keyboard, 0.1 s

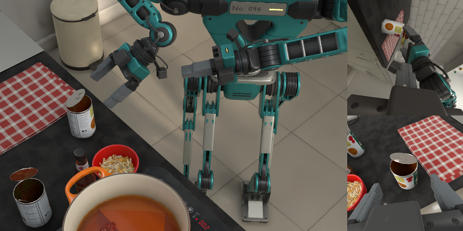R -166 916 926, -73 60 -33, -42 -2 91, 94. L 45 871 945, -98 20 -6, -20 -98 -6, 0. Camera 1951, 1 74 67, 100 -1 0

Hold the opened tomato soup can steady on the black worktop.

R> f1 w1 e1 L> a1 f1
